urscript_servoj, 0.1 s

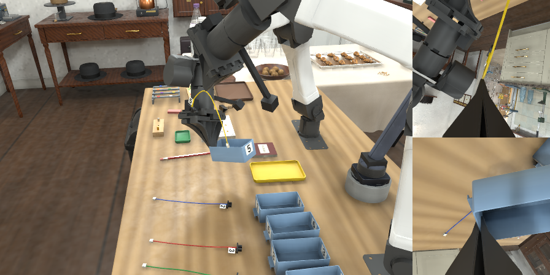R joints 27 20 86 56 64 -18, 381 -64 106, 4 51 -86, -76 57 30, 1. L joints 33 6 67 57 75 -8, 394 40 311, 49 -62 -61, 76 65 -5, 0. Camera 403 673 558, 0 -87 -50, -100 2 -3
servoj([0.4789, 0.3538, 1.5013, 0.9800, 1.1234, -0.3071]) # right
rq_move(253) # right
servoj([0.5747, 0.1030, 1.1686, 0.9872, 1.3142, -0.1421]) # left
rq_move(255) # left

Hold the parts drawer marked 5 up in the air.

servoj([0.4379, 0.3538, 1.5072, 0.9547, 1.1044, -0.2071]) # right
rq_move(255) # right
servoj([0.5734, 0.0499, 1.2363, 0.9427, 1.2259, -0.2214]) # left
